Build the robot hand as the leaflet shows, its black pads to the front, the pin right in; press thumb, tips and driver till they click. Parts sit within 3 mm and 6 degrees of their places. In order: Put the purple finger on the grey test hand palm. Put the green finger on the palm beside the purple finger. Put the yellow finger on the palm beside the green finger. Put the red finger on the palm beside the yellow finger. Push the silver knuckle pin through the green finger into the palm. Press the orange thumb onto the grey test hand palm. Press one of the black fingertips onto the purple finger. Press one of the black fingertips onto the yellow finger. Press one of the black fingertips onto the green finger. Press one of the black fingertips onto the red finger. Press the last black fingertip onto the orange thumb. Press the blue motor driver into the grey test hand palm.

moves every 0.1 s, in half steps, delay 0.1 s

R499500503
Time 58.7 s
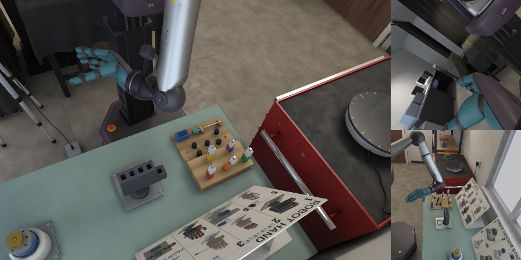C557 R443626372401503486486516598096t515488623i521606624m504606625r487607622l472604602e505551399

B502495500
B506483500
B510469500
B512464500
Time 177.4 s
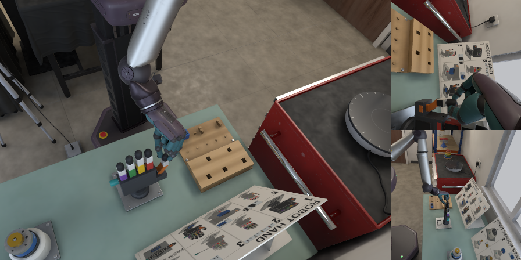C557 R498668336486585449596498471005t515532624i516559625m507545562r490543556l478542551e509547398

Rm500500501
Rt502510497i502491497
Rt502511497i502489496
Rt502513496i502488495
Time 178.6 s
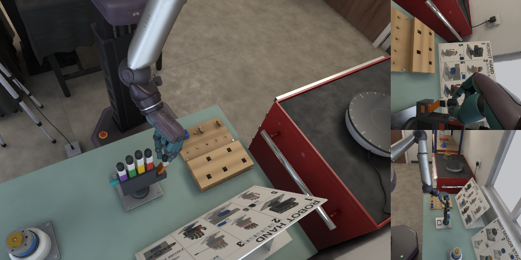C557 R498669336486585448595497470005t513532624i516559625m507545562r490543556l478542551e510549397

hold
R498506501
R498500501
R497500499
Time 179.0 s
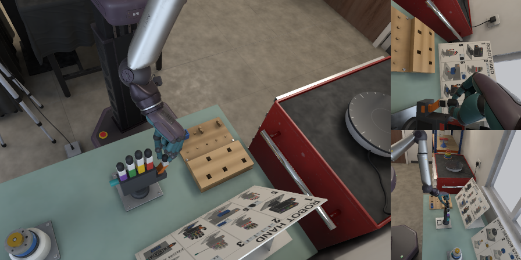C557 R498669336486585448595497470005t513532624i516559625m507545562r490543556l478542551e510549397

hold
R498502501
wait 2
R498502501t503511497i502490497
R498500501t500501500i500500501
Rt500498500i500502500
R499500503t500496500i499504500
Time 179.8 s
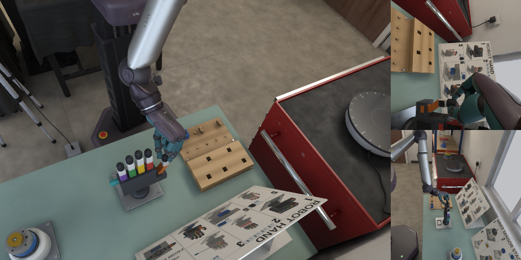C557 R498668336486585449596498471007t514530625i516560626m507545562r490543556l478542551e510548398

R500498513500506496500t500494500i499508499m500500502r500499502l500499501
R505494524501512491500t501494500i499508500m500497504r500500504l500498504
R505494530503522484500t501498500i500505500m499499505r500499504l500499503
R507498531503530480500m499499508l501499505
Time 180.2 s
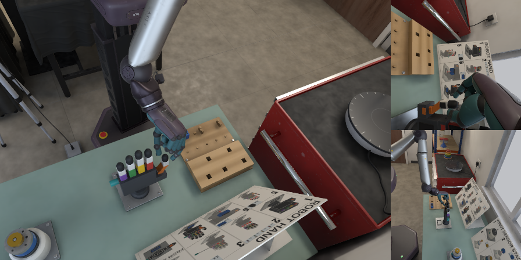C557 R499668339487586450593493464016t515524624i515567625m507543566r490542560l478540554e510547399

R506506528502534478500t500502500r500497504l501499504
R505510526502536476500m500500505r500498504l501499504
R505512524502536476500r500499504l500500502
R505510524502538476500t500494500i500506500m500500502r500500502l500500502
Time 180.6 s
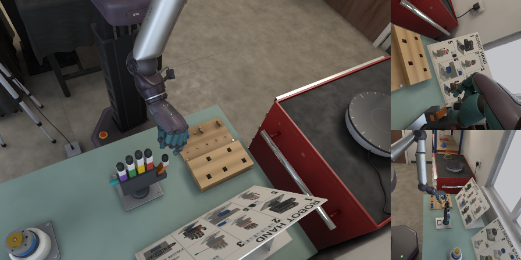C557 R500670343489588455581481445015t515526624i515568625m506543572r490540564l479539559e511548399

R505512524504538475500t500486500i500514500m500500502r500500502
R505512524504538475500e515516501
R503514525504536475500e515518501
R505514524502536476500e515518499
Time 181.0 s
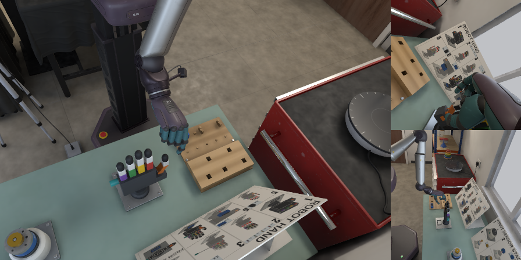C557 R501672348493591459562472427034t515513625i515581626m506543574r490540566l479539560e513550399

R504514522502536476500
R504514522502538476500
R502514523502538476500
R503516525502536476500
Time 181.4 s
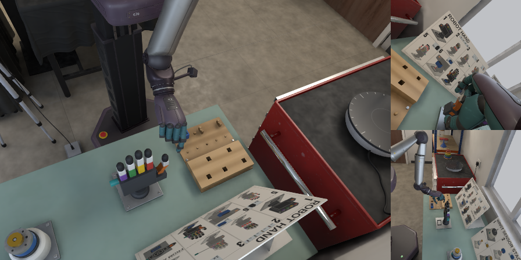C557 R503675352498592461539465415036t515512624i515582625m506543574r490540566l479539560e514553398

R505516524502536476500
R504516522504536475500
R504516522504538475500
R501516521504538475500
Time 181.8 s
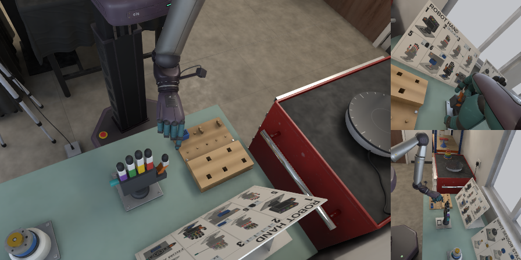C557 R504677355503593462516462409036t515512624i515582625m506543574r490540566l479539560e515555397

R502516523502538478500
R504516522502536478500
R504516522502536476500
R504516522504536475500
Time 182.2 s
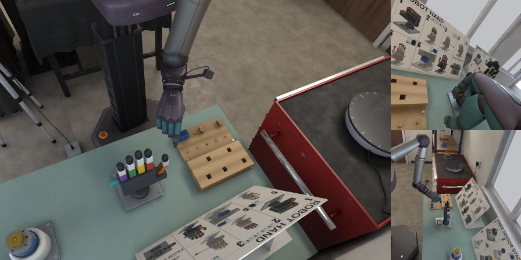C557 R505681360508592463485464408036t515512624i515582625m506543574r490540566l479539560e516558396

R501516521504538475500
R504516522504538475500
R502518523504538475500
R504518522502536476500
